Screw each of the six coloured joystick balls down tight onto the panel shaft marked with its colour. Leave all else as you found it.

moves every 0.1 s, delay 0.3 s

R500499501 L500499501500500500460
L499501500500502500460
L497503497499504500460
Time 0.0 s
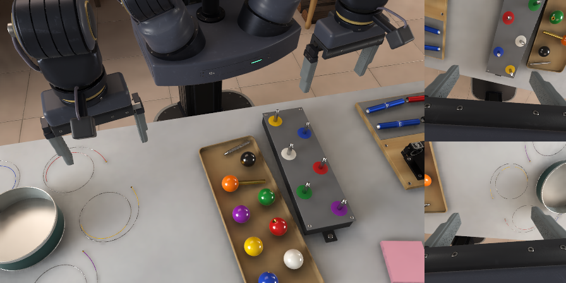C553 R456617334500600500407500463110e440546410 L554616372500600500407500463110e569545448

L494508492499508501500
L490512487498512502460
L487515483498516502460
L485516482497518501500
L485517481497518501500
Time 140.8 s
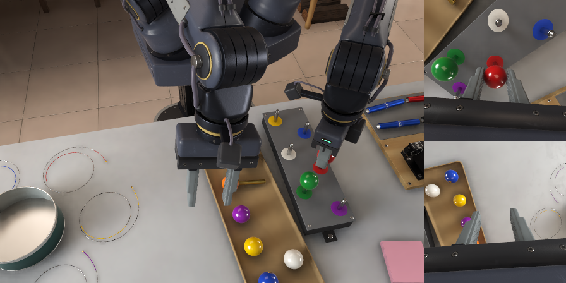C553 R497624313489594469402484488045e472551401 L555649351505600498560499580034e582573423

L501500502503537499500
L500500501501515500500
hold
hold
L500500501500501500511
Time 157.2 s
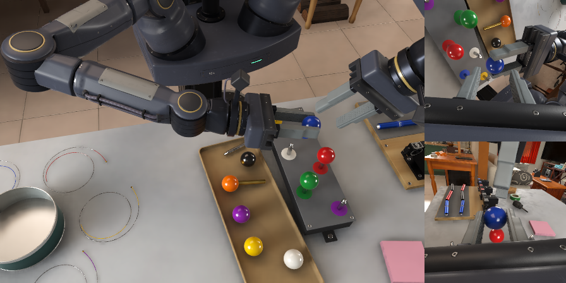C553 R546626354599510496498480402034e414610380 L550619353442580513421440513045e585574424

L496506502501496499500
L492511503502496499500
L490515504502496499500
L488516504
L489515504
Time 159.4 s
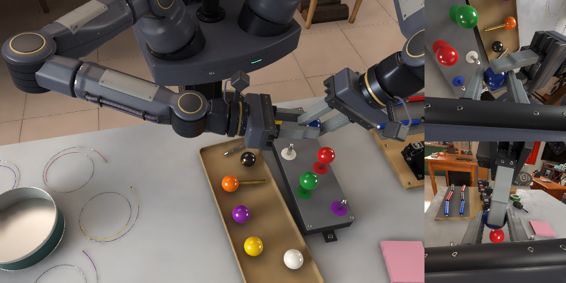C553 R546627354600509497498480402034e414611380 L543629354443581512419442507033e585572425

hold
hold
R494499501
R487498502
R476497502500500501500
R470497501500500502500
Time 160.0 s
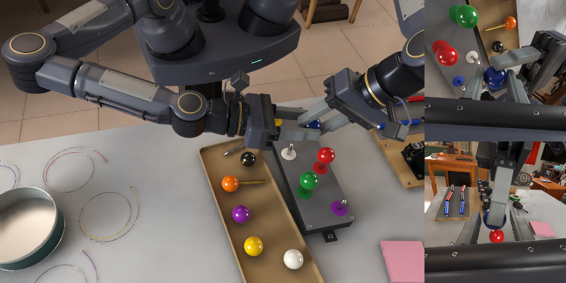C553 R546626354600509496498480402045e414611380 L543629354443581512419442507033e585572425

R470499500501500506500 L501500504499499498500e503499502
R476501500502500511500 L502502506499499495500
R484502499503500516500 L504504511498498490500
R488503498504500518500 L506506515497498487500
R489504497504501520500 L507507518497497484500
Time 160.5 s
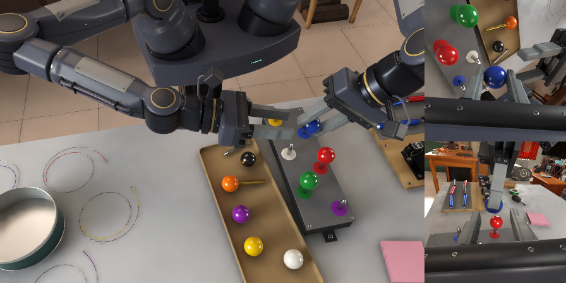C553 R533626354599515496499481402045e406605387 L543629355444582511418443506033e586572426

R489504497504502520500 L508508519497497483500
R489503497503502520500 L507507519497497483500
R488503497503502520500 L508507519497496483500
R488503497503502520500 L508507519496496483500
R488503497503502521500 L508507519496497483500
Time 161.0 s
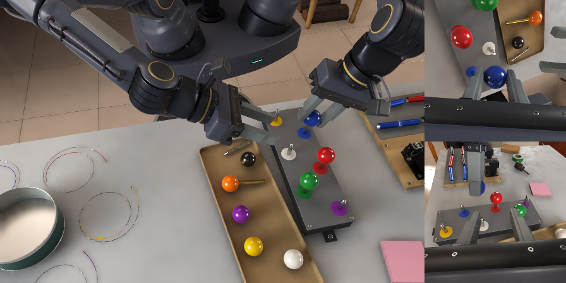C553 R526628352588547497503489401045e413575395 L546633362467594504406466505033e583561434

R488503498503502521500 L507508518496497484500
R487503497503503520500 L506510516497497485500
R487503497502503519500 L504514513498498489500
R488502498502503519500 L503516508498499493500
R491501499502502515500 L502515504499499497500
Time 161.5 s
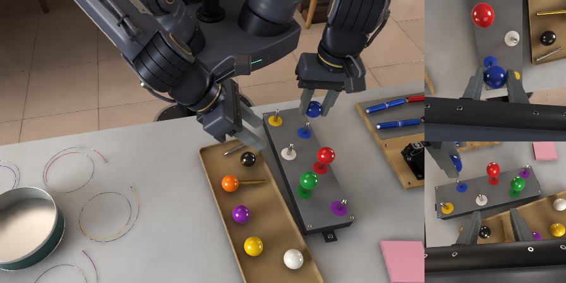C553 R520630351566575498502496400045e428557401 L550637371495600496400495500033e577551442

R494500499501501510500 L501511502
R496500500 L500506502
hold
hold
hold
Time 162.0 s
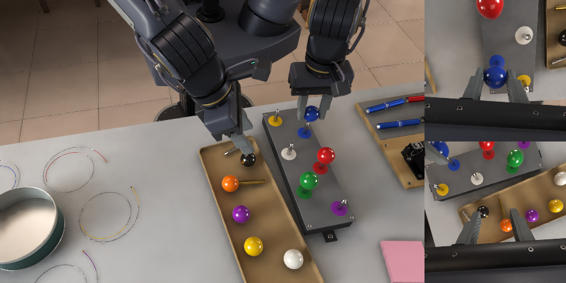C553 R515631349545589499499499400045e437552403 L551645374504600495400504498033e573550443

L500502500
L499504499
L499505500
L500505500
L500504501
L500503501500501500500
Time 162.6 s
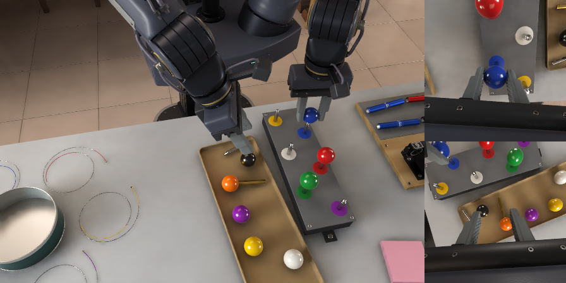C553 R515631349545589499499499400045e437552403 L551646374504600495400504498033e573550442

L500502501500508500500
L500502501500516500500
L500502501500520500500
L500502501500521500500
L500502501500521500500
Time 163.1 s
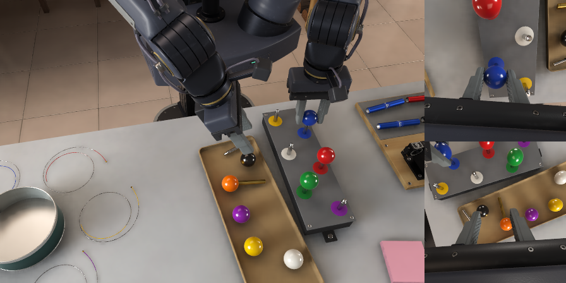C553 R515631349545589499499499400045e437552403 L551647374504600495400504502033e573551441

L500502501499521500500
L500502501499521500500
L500502501500520500500
L500502501500521500500
L500502501500520500500
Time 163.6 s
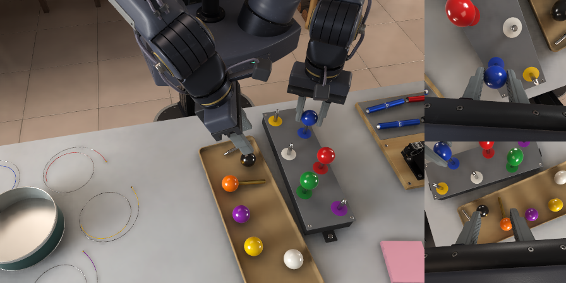C553 R515631349545589499499499400045e437552403 L551647374502600493407504537033e577552441

L500502501500512500500
L500502501500505500500
hold
hold
L500499501
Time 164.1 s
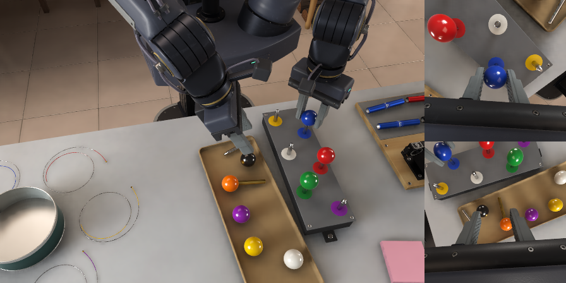C553 R515631349545589499499499400045e437552403 L551647374499600493424504565033e580553441

L500497501
L500496501
hold
hold
L500498501
L501499501500504500500
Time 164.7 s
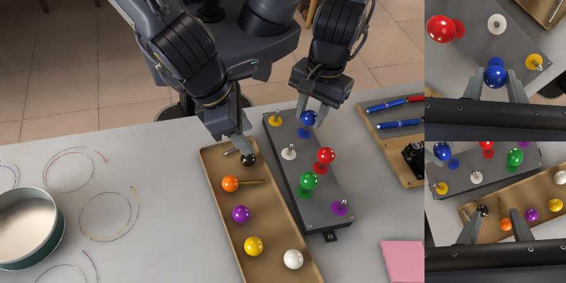C553 R515631349545589499499499400045e437552403 L551647374499600493424504565033e580553442

L501499501500523498500
L501500501499543497500
L501500501499555496500
L501500501498556495500e516511497
L501499501498558495500
L501499501499556496500
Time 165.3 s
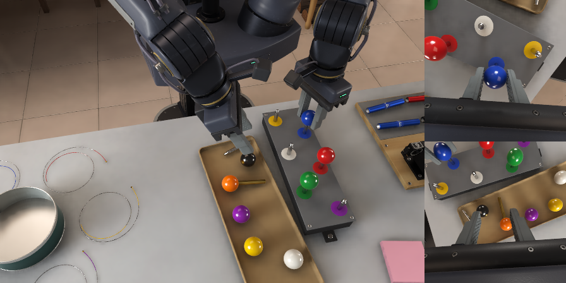C553 R515631349545589499499499400045e437552403 L551647374498600494449505586034e583554441

L501499501499557496500
L501499501499558496500
L501499501499556496500
L500499501499556496500
L500499501499558495500
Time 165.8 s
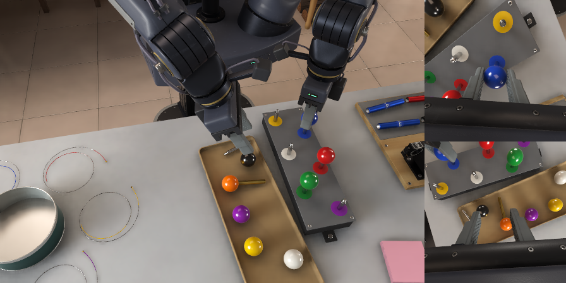C553 R515631349545589499499499400045e437552403 L551647374499600493547506588034e590560440

L500500501499557495500
L500500501499556495500
R500500501 L500500501500554495511e510515494
L500500501500534496500
L500500501500513498500
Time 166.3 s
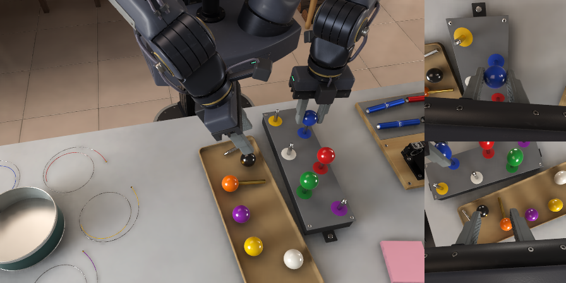C553 R515631349545589499499499400045e437552403 L551647374498600493600502496034e596565439

hold
hold
L500499501
L500499501499496500500
L500499501500477501500
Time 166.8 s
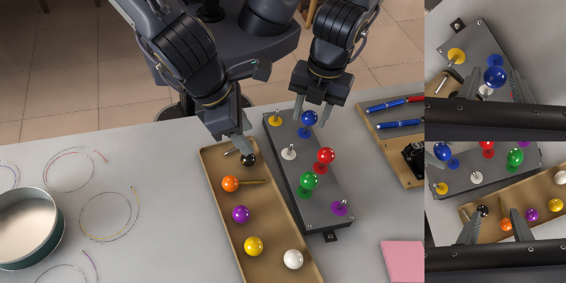C553 R515631349545589499499499400045e437552403 L551648374499600493590498456045e599569437

L500499501500456503500
L500499500500445504500
L500499501500443504500
L500499501500442504500
L500499501501443504500
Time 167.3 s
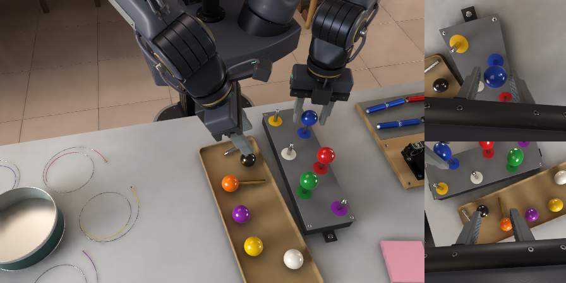C553 R515631349545589499499499400045e437552403 L551647374499600493600501496045e597567438

L500499501501443504500e490492501
L500499501500442504500
L500500501500443504500
L500499501500443504500
L500499501500443504500
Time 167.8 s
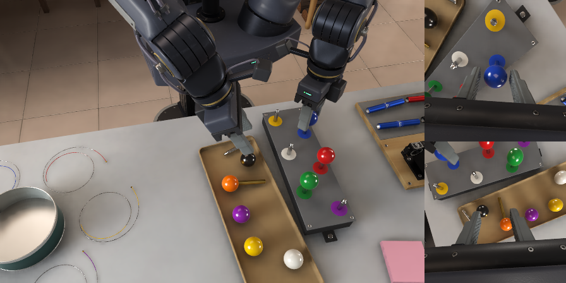C553 R515631349545589499499499400045e437552403 L551647374499600493553506584045e591561439

L500499501501443504500
L500499501501443504500
L500499501500443504500
L500500501500442504500
L501500501501443504500
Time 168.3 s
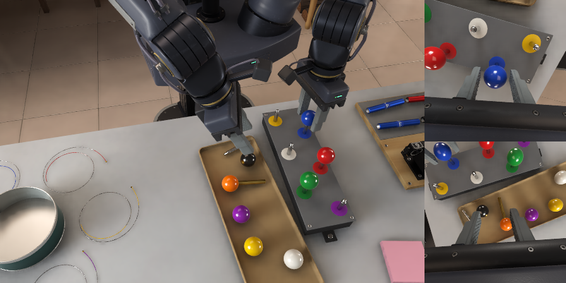C553 R515631349545589499499499400045e437552403 L551647374499600493455506589045e584555441

L501499501500443504500e489495500
L500499501500442504500
L500499502500443504500
L500499501500443504500
L500499501501443504500
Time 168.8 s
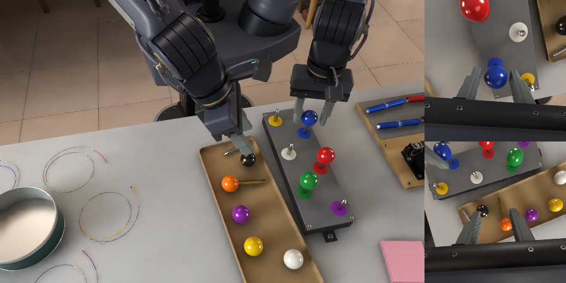C553 R515631349545589499499499400045e437552403 L551647374499600493400500505045e577551442

L500500501501442505500
L500500501500443504500
L500499501500443504500
L499499501500443504500
L500499501500443504500
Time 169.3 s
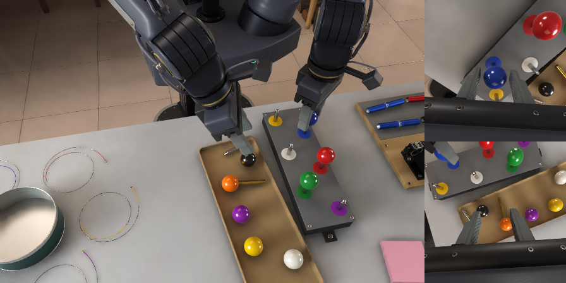C553 R515631349545589499499499400045e437552403 L551648374499600494436494423045e569548443

L500499501500442504500
L501499501500442504500
L500500501501443504500
L500500501501446504460
L500499501500464503460e491500500
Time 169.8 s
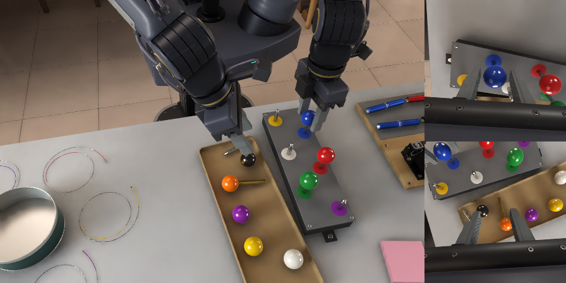C553 R515631349545589499499499400045e437552403 L551647374499600493544494410045e559546443

L501499501499484501460
L501499502500496500500
L500499501500499500465
hold
hold
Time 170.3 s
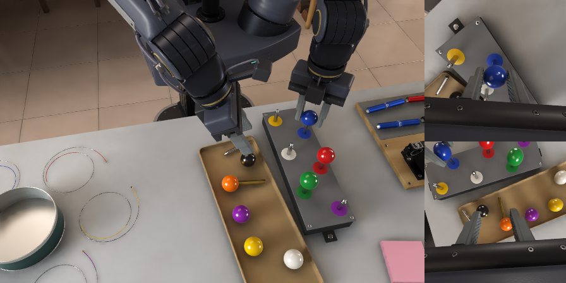C553 R515631349545589499499499400045e437552403 L551648374499600493589498454035e552546444

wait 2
L501499501500524498500
L501499501500547497500
L501499501499557496500
L501499501498558495500
L501499501498558495500
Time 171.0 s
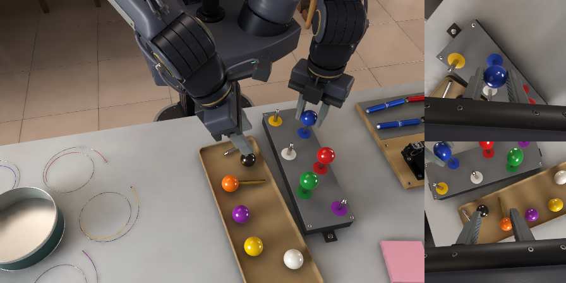C553 R515631349545589499499499400045e437552403 L551648374499600493583497445034e553546444

L501499501499557496500
L500499501499558496500
L500499501498558496500
L500499501499558496500
L500499501499558496500
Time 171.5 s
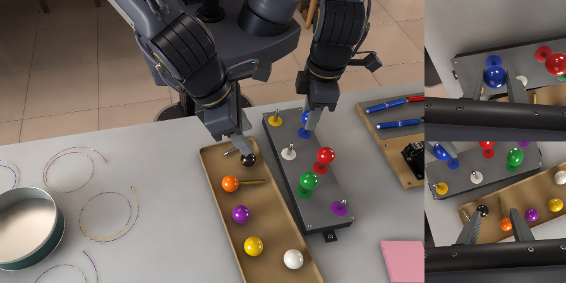C553 R515631349545589499499499400045e437552403 L551648374499600494485494401034e563547443

L500499501499557496500e519507498
L501499501500557496500
L501499501500558495500
L501499501499557495500
L500500501499557495500
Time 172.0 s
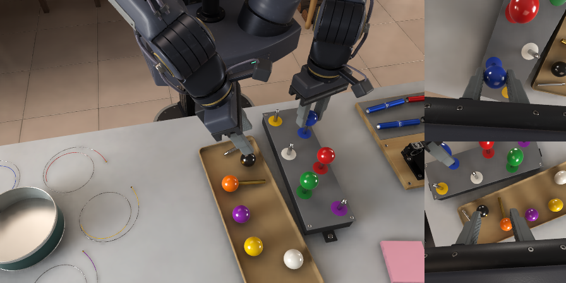C553 R515631349545589499499499400045e437552403 L551648374498600493407496464034e572549443

L500500501499557494500
L501500501499557494500
L501500501499557495500
L500500501499557495500
L500499501498558495500
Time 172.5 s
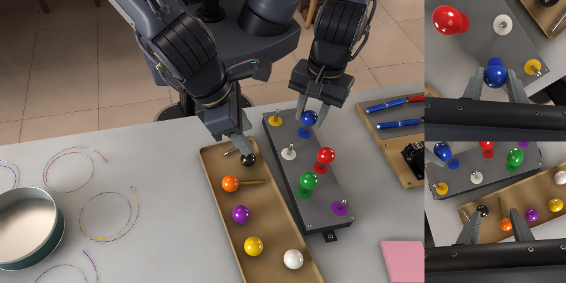C553 R515631349545589499499499400045e437552403 L551648374498600493421503562034e580553441

L500499501498558496500
L500499501498558496500e516512497
L500499501498558496500
L500499501499557496500
L500499501499557496500
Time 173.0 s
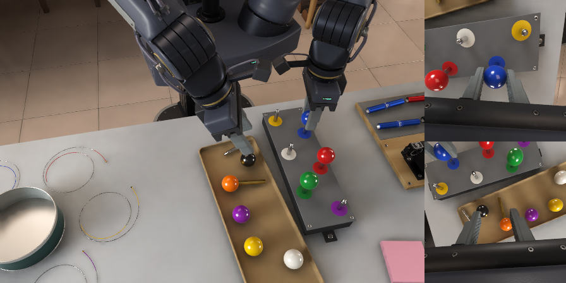C553 R515631349545589499499499400045e437552403 L551648374499600494514506599033e587557440

L500499501499557496500
L500499501500558496500
L500499501500557496500
L500500501500557496500
L500500501499553495511
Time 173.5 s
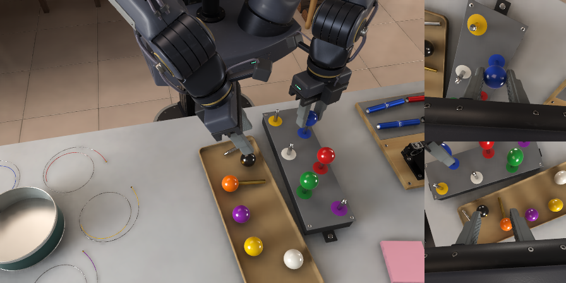C553 R515631349545589499499499400045e437552403 L551648374499600492592504538033e594563439

L500500501499535496500
L500500501500514498500
hold
hold
hold
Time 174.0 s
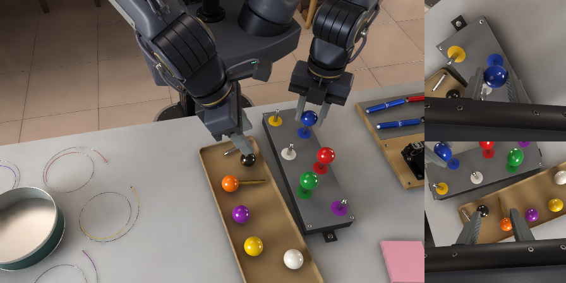C553 R515631349545589499499499400045e437552403 L551648374498600493592499461034e598568437

L500499501499496500500e502502499
L500499501500477501500
L501499501500456503500
L500499501500446504500
L500499501500443504500
